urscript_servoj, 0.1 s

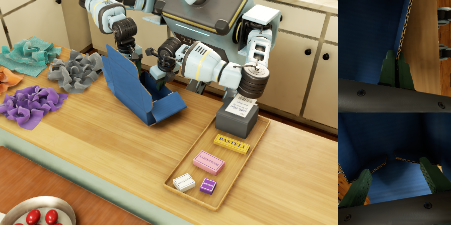R joints 143 28 -99 103 107 -84 -2, 487 -87 79, 3 3 -100, 97 -25 2, 78. L joints 122 29 -81 111 100 -82 -22, 436 27 48, -6 -30 -95, -97 25 -2, 3. Torso joints 337. Base. Camera 1413 816 987, -60 -46 -65, -60 80 -1
servoj([2.4890, 0.4813, -1.7316, 1.7953, 1.8679, -1.4735, -0.0416]) # right
rq_move(75) # right
servoj([2.1353, 0.5005, -1.4070, 1.9396, 1.7402, -1.4346, -0.3839]) # left
rq_move(249) # left
set_torso([0.337])
set_base([0.000, 0.000, 0.0000])

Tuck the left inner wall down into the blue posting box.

servoj([2.4691, 0.4706, -1.7442, 1.8082, 1.8515, -1.4505, -0.0239]) # right
rq_move(70) # right
servoj([2.1231, 0.4980, -1.4175, 1.9325, 1.7324, -1.4283, -0.3831]) # left
rq_move(255) # left
